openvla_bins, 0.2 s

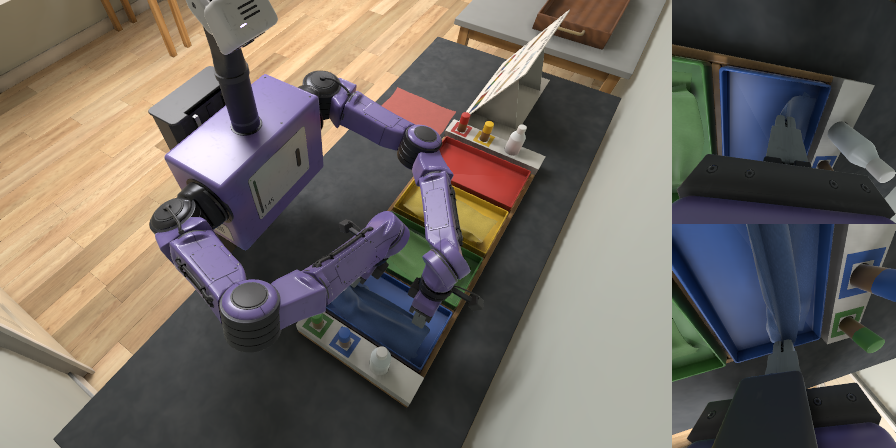R 44 139 996, -30 57 77, -52 58 -63, 2. L 196 224 933, -10 70 71, -56 55 -62, 2. Base. Camera 1800, -3 -56 -83

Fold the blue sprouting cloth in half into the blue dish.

132 127 136 126 127 129 0 132 126 136 127 127 128 0 128 128 128
